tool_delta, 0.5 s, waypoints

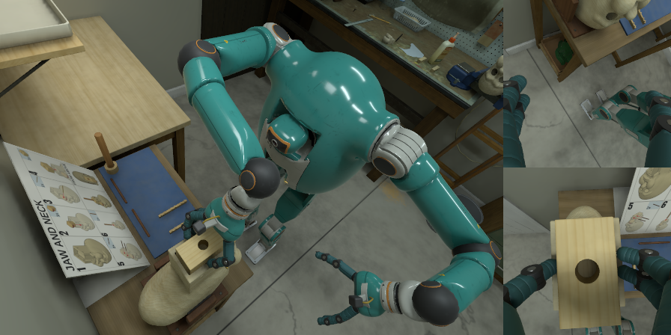R 4 585 185, -36 89 -26, -64 -3 77, 62, tips 0 -39 140, 12 39 140, -12 41 141. L 311 654 129, -55 80 24, -8 -33 94, 126, tips 0 75 145, 12 -74 147, -12 -74 147. Base. Camera 1620, 16 80 57, 98 -20 0

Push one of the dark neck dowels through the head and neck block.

R516503467500500500501t500499499i500500500m500499499 L500500500 B500500500
